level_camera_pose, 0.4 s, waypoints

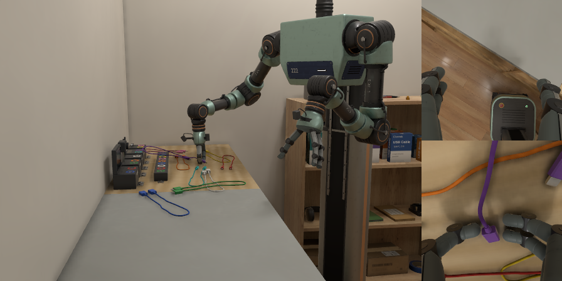R -50 428 1862, 5 100 0, 5 0 100, 27, tips 0 -23 130, 12 21 131, -12 21 131. L 265 279 1264, -34 91 -23, -56 0 83, 126, tips 0 75 145, 12 -74 147, -12 -74 147. Base. Camera 1228, 0 17 99, 100 1 0
R488607715505600500505500600027t500500500i500500500m500500500 L566570566466591477444500583126t500500500i500500500m500500500 B500500500

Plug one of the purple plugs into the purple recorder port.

R488606715469595496482498598029i500501500
